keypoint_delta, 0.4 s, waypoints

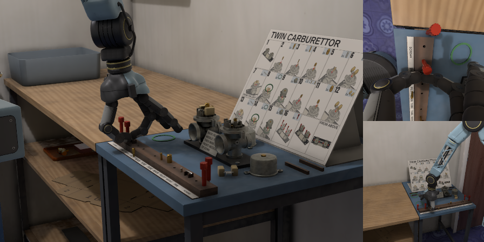R -133 406 1462, 12 99 6, 88 -14 45, 0, tips 0 -15 158, 30 111 168, 0 4 157, -30 113 166. Base. Camera 1232, -1 24 97, 100 3 0

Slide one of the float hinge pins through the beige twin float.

R501487500496501498504500502t500509496i500494504m500492495r500487508 B499500500
